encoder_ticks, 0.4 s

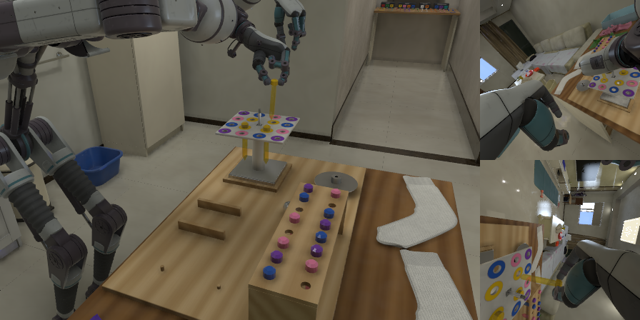R joints 129 -7 -99 90 40 -108 41, 728 214 296, 40 -75 -53, 88 47 0, 6, tips 22 39 153, 24 76 155, 9 55 79. L joints 84 78 -32 105 90 -77 -2, 672 483 347, 1 0 -100, -91 42 -1, 17, tips 22 -32 153, 23 -85 155, 9 -54 93. Torso joints 410. Base. Camera 1095 -751 571, -39 80 -45, 90 44 -1
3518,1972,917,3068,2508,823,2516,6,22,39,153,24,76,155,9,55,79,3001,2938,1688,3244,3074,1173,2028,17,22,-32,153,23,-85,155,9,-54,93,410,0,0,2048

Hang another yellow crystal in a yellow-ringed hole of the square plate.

3480,1981,929,3077,2458,816,2525,0,23,44,152,25,70,153,9,55,81,2997,2938,1686,3244,3073,1177,2028,17,22,-32,153,23,-85,155,9,-54,93,412,0,0,2048
